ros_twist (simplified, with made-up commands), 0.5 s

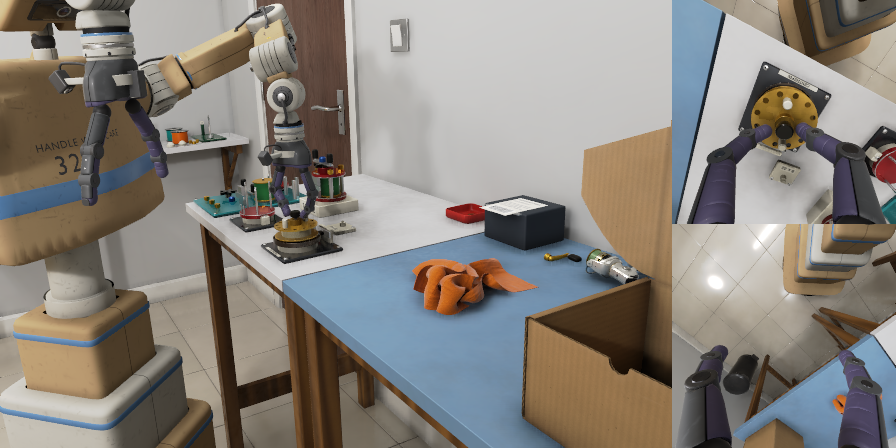R 335 -234 1083, 0 0 -100, 0 100 0, 126, tips 0 -74 146, 0 74 147. L 359 249 907, 0 0 -100, -96 29 0, 27, tips 0 22 146, 0 -22 146. Base. Camera 822 -867 1236, -31 91 -29, 95 30 -5

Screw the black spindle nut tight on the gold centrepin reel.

right_twist: {linear: {x: 0.000, y: 0.000, z: 0.000}, angular: {x: 0.00, y: 0.00, z: 0.00}}
right_gripper: {position: 0.126}
right_thumb: {thumb_x: 0.000, thumb_y: 0.000, thumb_z: 0.000}
right_index: {index_x: 0.000, index_y: 0.000, index_z: 0.000}
left_twist: {linear: {x: -0.001, y: 0.002, z: -0.002}, angular: {x: -0.02, y: 0.00, z: -0.06}}
left_gripper: {position: 0.005}
left_thumb: {thumb_x: 0.000, thumb_y: -0.014, thumb_z: 0.000}
left_index: {index_x: 0.000, index_y: 0.011, index_z: 0.000}
cmd_vel: {linear: {x: 0.000, y: 0.000}, angular: {z: 0.000}}
